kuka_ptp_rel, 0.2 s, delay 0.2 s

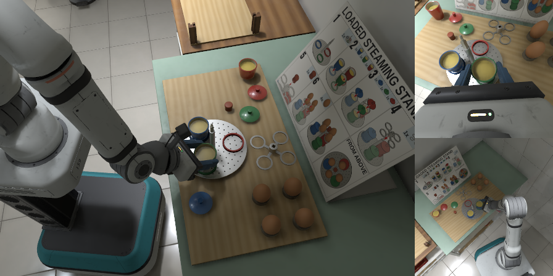R joints 20 27 138 105 42 20, 515 -14 84, 57 48 -66, 64 -76 0, 56. Torso joints 489. Camera 581 -386 770, -8 52 -85, 100 9 -4

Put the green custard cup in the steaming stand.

PTP_REL {A1 0.02, A2 1.28, A3 0.03, A4 1.34, A5 0.39, A6 -1.86}
GRIP(48.5)
